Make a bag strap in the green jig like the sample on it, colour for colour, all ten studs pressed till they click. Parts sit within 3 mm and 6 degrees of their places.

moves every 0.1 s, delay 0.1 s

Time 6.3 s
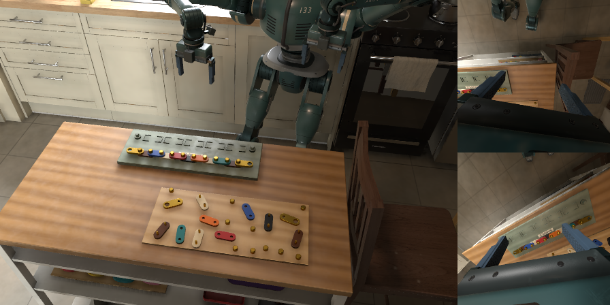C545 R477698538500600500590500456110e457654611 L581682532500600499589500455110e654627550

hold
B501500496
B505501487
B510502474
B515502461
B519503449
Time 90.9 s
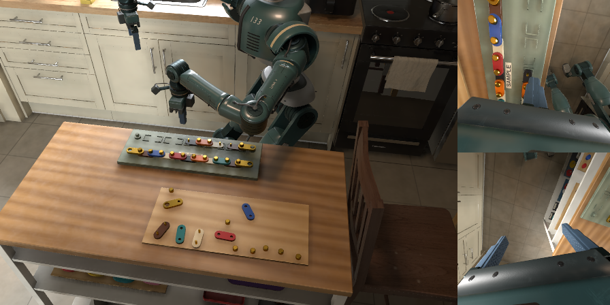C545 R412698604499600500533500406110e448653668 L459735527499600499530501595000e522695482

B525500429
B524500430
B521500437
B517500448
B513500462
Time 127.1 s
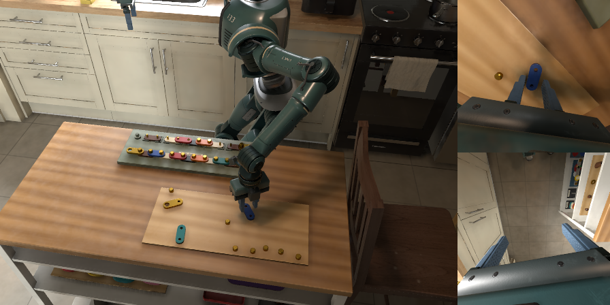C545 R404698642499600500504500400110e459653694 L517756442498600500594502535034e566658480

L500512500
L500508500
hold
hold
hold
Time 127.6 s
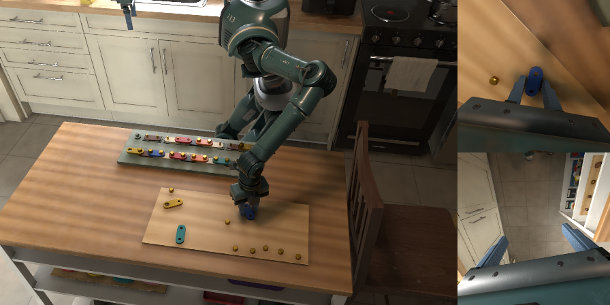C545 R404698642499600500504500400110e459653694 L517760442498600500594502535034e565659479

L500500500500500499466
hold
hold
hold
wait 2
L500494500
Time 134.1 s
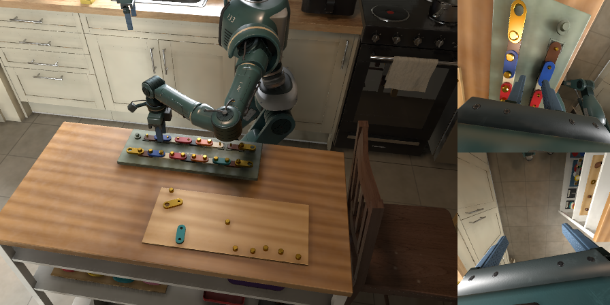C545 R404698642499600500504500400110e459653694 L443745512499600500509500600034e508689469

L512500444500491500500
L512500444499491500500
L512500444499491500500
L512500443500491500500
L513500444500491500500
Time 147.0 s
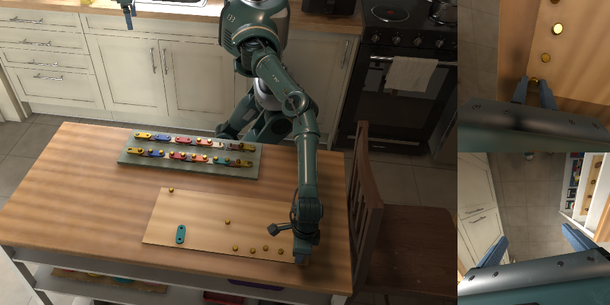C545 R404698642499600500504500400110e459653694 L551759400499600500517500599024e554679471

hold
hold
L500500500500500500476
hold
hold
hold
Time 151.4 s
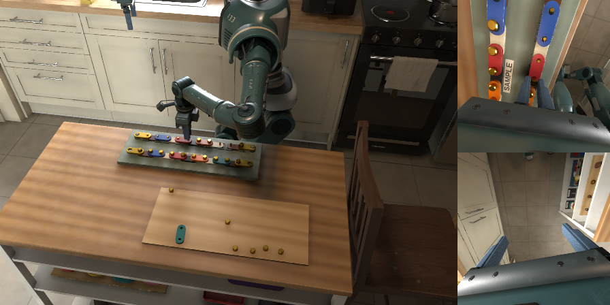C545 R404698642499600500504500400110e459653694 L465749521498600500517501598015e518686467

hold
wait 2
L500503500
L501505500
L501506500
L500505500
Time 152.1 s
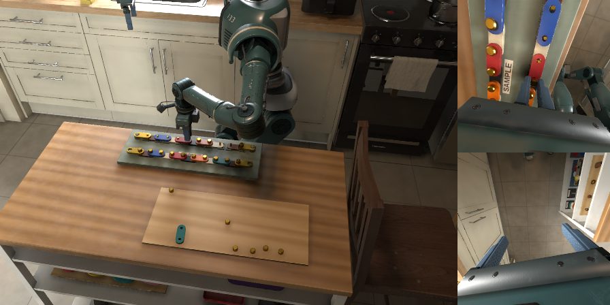C545 R404698642499600500504500400110e459653694 L466750521499600500517500598015e518686467

L499505500
hold
L500502500
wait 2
L500502500500500500510
L500502500500500500508
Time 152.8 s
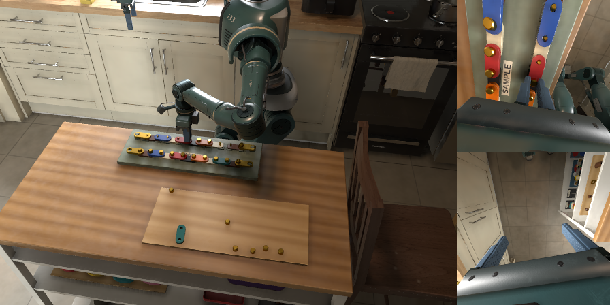C545 R404698642499600500504500400110e459653694 L466751521498600500517501598015e518686467

hold
hold
L501496500
L501490500
L500489500500500500477
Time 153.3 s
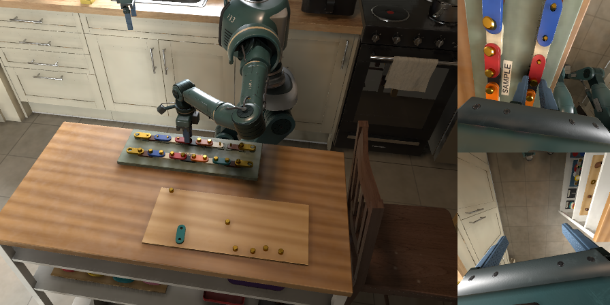C545 R404698642499600500504500400110e459653694 L466750521499600500517500598023e518686467

L499493500
hold
hold
hold
hold
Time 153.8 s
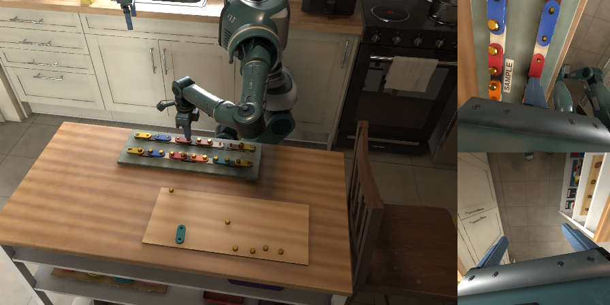C545 R404698642499600500504500400110e459653694 L466748521498600500517501598000e518685467

L500503500
L500506500
L501509500
L500510500
L501513500
L501517500
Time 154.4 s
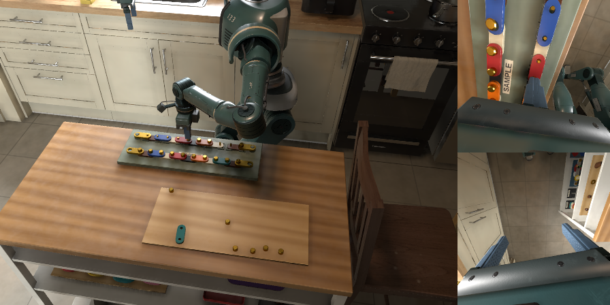C545 R404698642499600500504500400110e459653694 L466750521498600499517501598000e518686467

L500517500
hold
L501518499
hold
hold
L500509500
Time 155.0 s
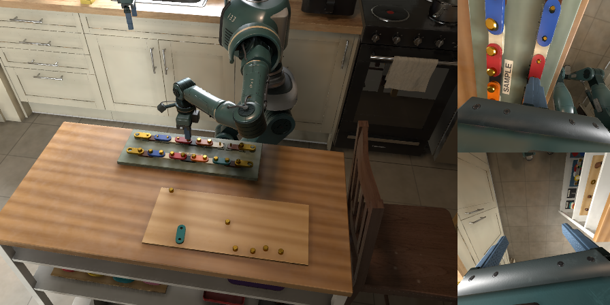C545 R405698643499600500504500400110e459653694 L466750521497600499517501598000e518686467

L500500499501500499524
L501494499501501500500
L502488497500502500500
L510488484500503500500
L519492469500503500500
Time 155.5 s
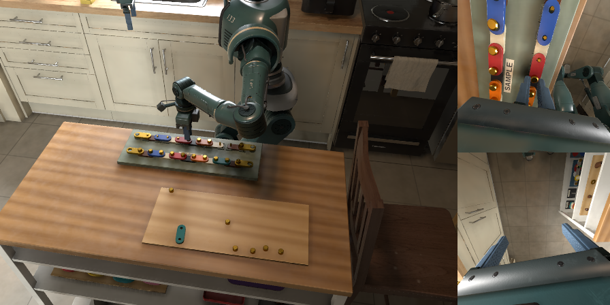C545 R404698642499600500504500400110e459654694 L466748520498600500519500598020e519685466

L527496458500503500500
L530499455500504500500e550449509
L531500453500504500500
L531500453500503500500
L531500452500503500500
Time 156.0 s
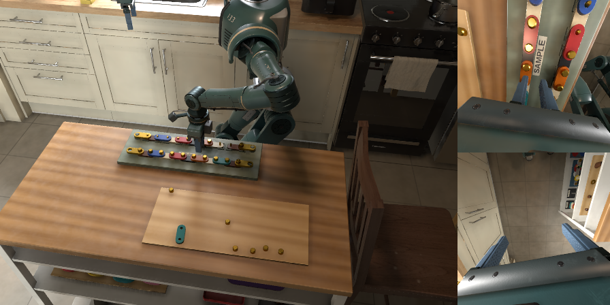C545 R404698642499600500504500400110e459653694 L481746497498600500526500597024e546656471

L530500453500504500500
L530499453500504500500
L531499453499504499500e522488515
L531500452499504499500
L531500453500504500500
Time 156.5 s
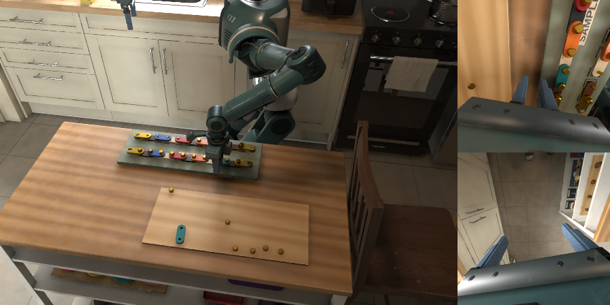C545 R404698642499600500504500400110e459653694 L495746474498600500531500595024e557647479

L531500453500504500500
L531500453500504499500
L530500453500504499500
L531500453500504500500e509512500
L530500454499504500500e508514498
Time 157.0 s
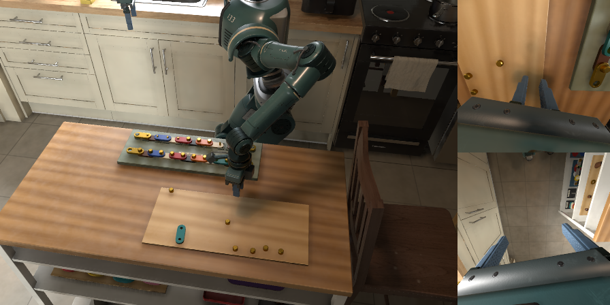C545 R404698642499600500504500400110e459653694 L512746447498600501537500593024e564649482

L531500453499504500500e503515495
L530500453500504499500e499516493
L530500453500504499500
L530500453499504500500
L530501454499503500500
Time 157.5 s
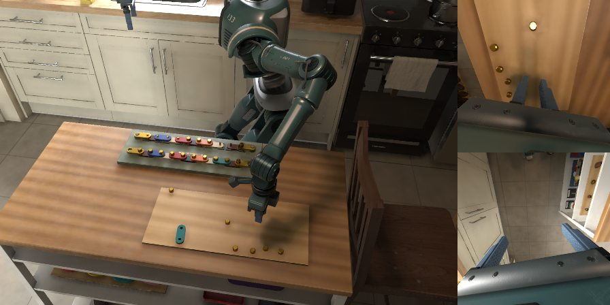C545 R404698642499600500504500400110e459653694 L527746424499600501543500590024e564656479

L526506460499503500500
L521511466500504499500
L514514479500503499500
L506512490499502499500
L502507497
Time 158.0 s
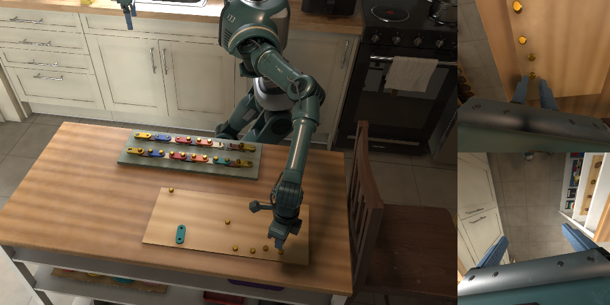C545 R404698642499600500504500400110e459653694 L539750405498600501549500587024e557668473

L500502499499501500500
L500501500
L500500500500500500500
hold
L500500500
hold
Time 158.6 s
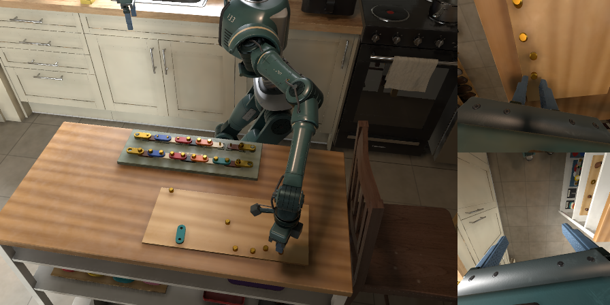C545 R404698642499600500504500400110e459653694 L539752404499600500550501587024e556669472

hold
L500506500
L500512500
L500515500
L500514500
L500511500
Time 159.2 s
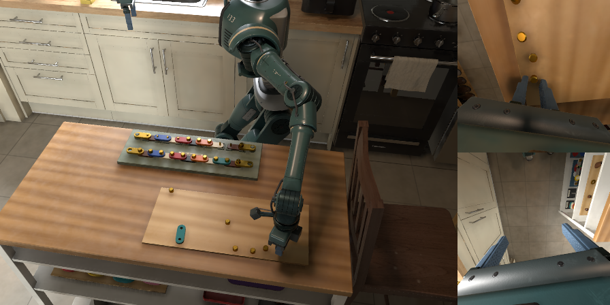C545 R404698642499600500504500400110e459653694 L539758404499600500550501587024e555671471

L500508500
hold
hold
hold
L500500500500500500476
hold
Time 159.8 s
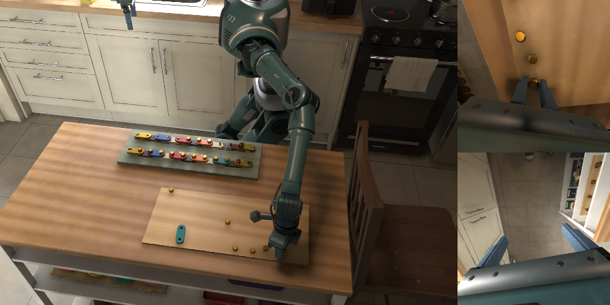C545 R404698642499600500504500400110e459653694 L539760404499600500550501587024e554672471

hold
hold
hold
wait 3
L500494500
L499486501
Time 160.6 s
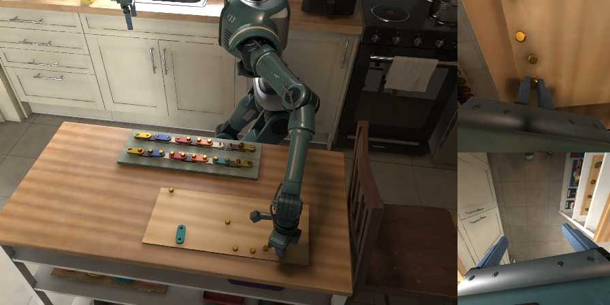C545 R404698642499600500504500400110e459653694 L539760404499600500550501587015e554672471

L495475507
L489469515e517477511
L480472527e520473515
L472481538e518473515
L468491544
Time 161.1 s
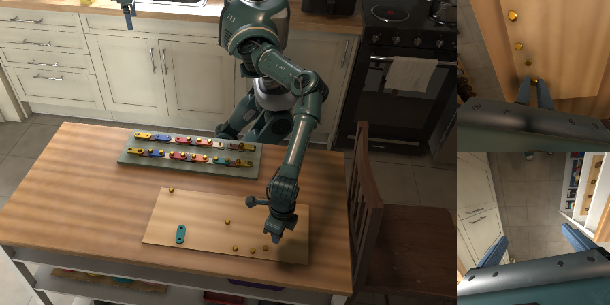C545 R404698642499600500504500400110e459653694 L533747413499600499550501587015e562660477

L467498546
L467501546
L466501546
L467501546
L467501546e497492502
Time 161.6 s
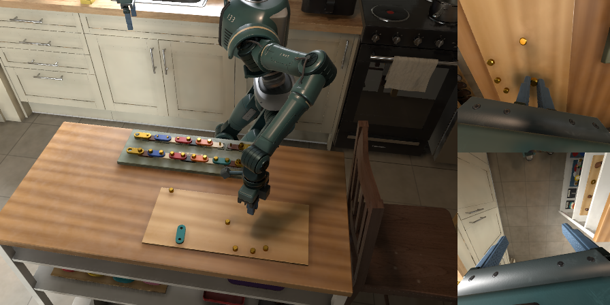C545 R404698642499600500504500400110e459653694 L516745437499600499550501587015e563650481

L467500546
L467500546
L466501546
L466501545
L467501546e485506490
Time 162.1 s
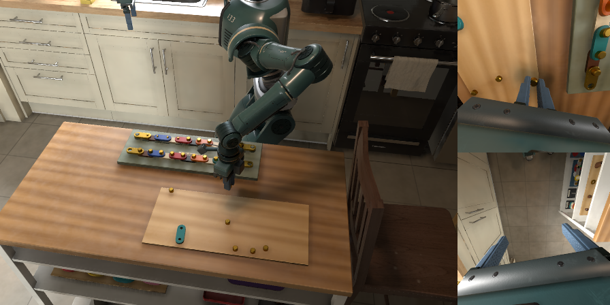C545 R404698642499600500504500400110e459653694 L501745459499600500550501587015e559648480

L467500545e484512487
L467500545500500501500
L466501546
L467501546
L467501546
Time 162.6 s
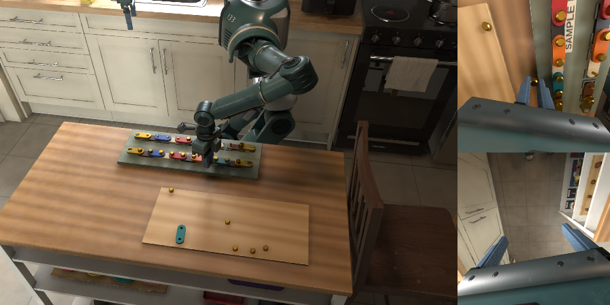C545 R404698642499600500504500400110e459653694 L483745484498600500550501587015e549654473

L467501546
L466501546
L467500546
L467500545
L470502541
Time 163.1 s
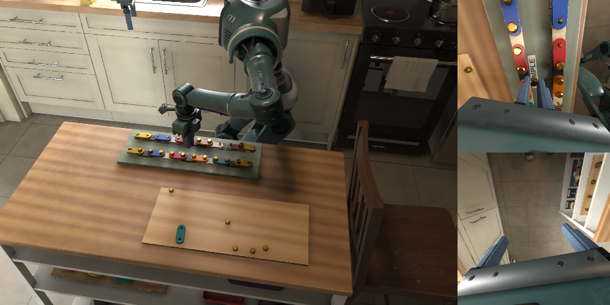C545 R404698642499600500504500400110e459653694 L465745510499600500550501587015e522681466

L476504534
L486508521
L494510509
L499508502501499501500
L500503500
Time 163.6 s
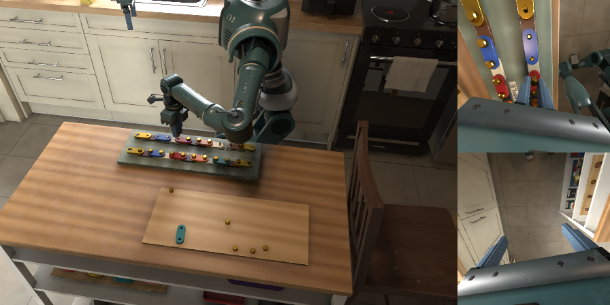C545 R404698642499600500504500400110e459653694 L456748522498600500550501587015e510693469

L501500500500500500500
L500500500
hold
hold
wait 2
L500503500
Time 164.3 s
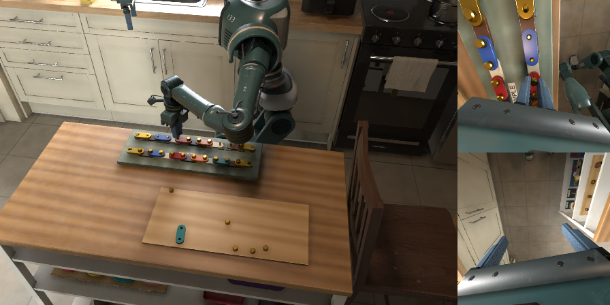C545 R404698642499600500504500400110e459653694 L456748522498600500550501587015e510693469

L500505500
L500506501
L500506501
L500504500
L500503500
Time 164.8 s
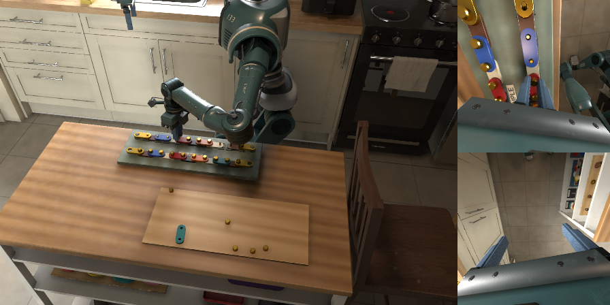C545 R404698642499600500504500400110e459653694 L456751523498600500550501587015e510694469

hold
hold
L500501500500500500510
L500501500500500500508
hold
hold
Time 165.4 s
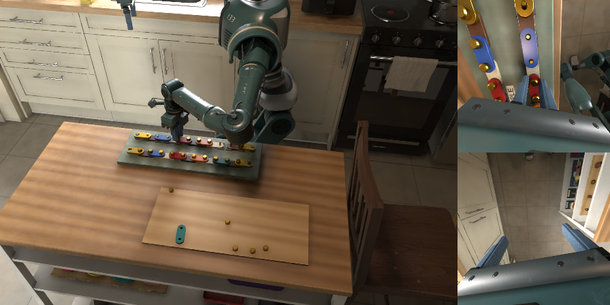C545 R404698642499600500504500400110e459653694 L456752523498600500549501587024e510694469

L500498500
L500493500
L499489499
L499492499
hold
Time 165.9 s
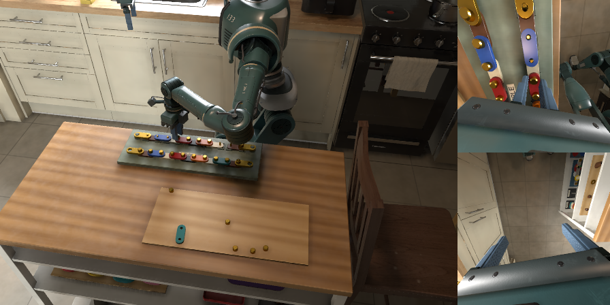C545 R404698642499600500504500400110e459653694 L456749522498600500549501587023e510693469

hold
L500500500500500500477
hold
hold
hold
